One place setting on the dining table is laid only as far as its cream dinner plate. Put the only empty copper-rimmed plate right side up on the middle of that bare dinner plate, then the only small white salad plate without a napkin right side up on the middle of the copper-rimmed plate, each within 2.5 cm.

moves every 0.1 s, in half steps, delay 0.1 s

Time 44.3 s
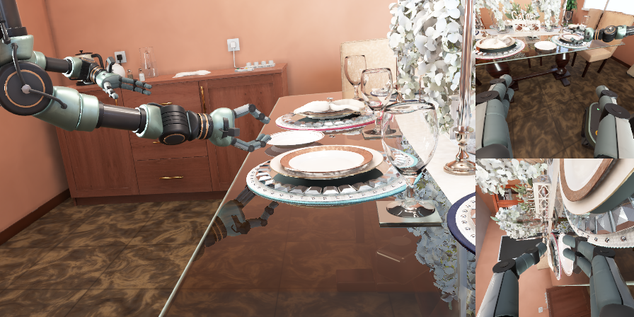C515 R508559530584525548480597485024t500479645i512520647m488520646e399513459 L404539639576537446443498418126t500575645i512426647m488426647e320493606

R506500520497484507500
R505500523495482508500
R508502531490476511500
R511504536486472516500
R515504538483472521500
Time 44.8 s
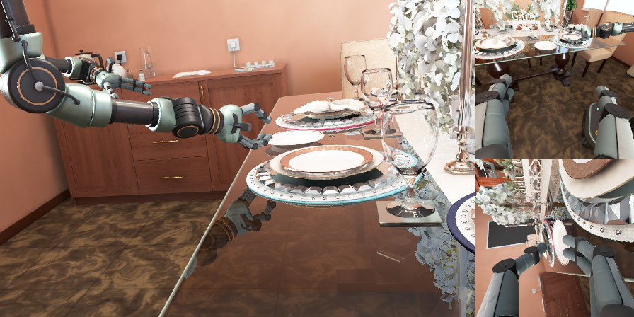C515 R509560538570536561475593474024t500479645i512520647m488520646e407513459 L404539639576537446443498418126t500575645i512426647m488426647e320493606

R514506536481474522500
R513506535479478523500
R511510531477482524500
R509508525476488522500
R509506521476494522500
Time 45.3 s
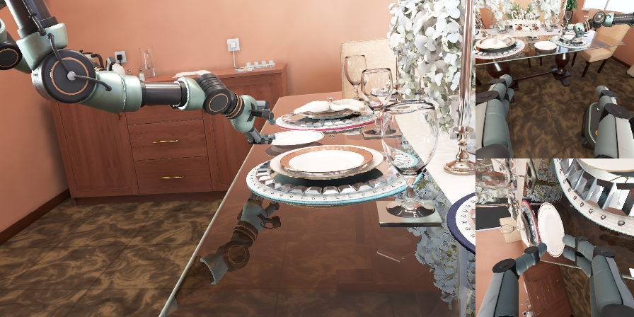C515 R512563546550558564465581454024t500479645i512520647m488520646e420510466 L404539639576537446443498418126t500575645i512426647m488426647e320493606

R505506511479498519500
R504502507484498513500
hold
R502496499498500501500
hold
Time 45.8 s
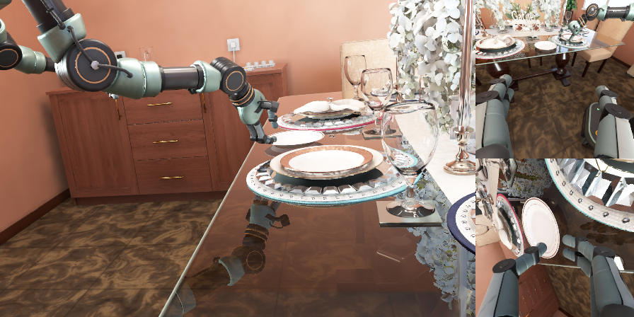C515 R513565549542572556457570443024t500479645i512520647m488520646e425507472 L404539639576537446443498418126t500575645i512426647m488426647e320493606

hold
R504512514
R508526528
R511534528
R509536518
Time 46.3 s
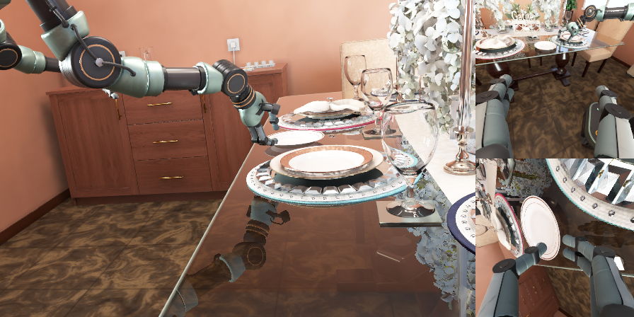C515 R515569553542572556457570443024t500479645i512520647m488520646e428505476 L404539639576537446443498418126t500575645i512426647m488426647e320493606

R508530512
R507518510
R511506514
R513500516
R513500516
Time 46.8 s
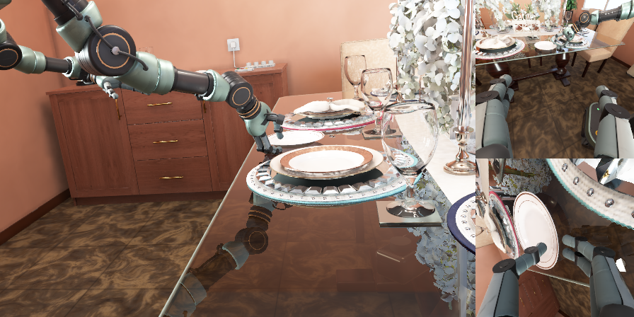C515 R517574557542572556457570443024t500479645i512520647m488520646e434500482 L404539639576537446443498418126t500575645i512426647m488426647e320493606

R510500512
R506498506
hold
hold
Rt500504500i500495500m500497501
Rt500505500m500496501
